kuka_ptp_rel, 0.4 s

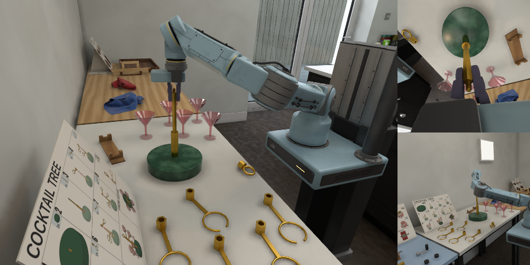R joints -35 75 -108 86 22 141 173, 604 -28 261, 0 2 -100, 98 -20 0, 14. Torso joints 514. Camera 797 760 524, -30 -85 -43, -95 31 3

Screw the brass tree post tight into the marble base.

PTP_REL {A1 0.04, A2 -0.63, A3 0.65, A4 0.09, A5 0.92, A6 -1.82, A7 -3.25}
GRIP(28.7)
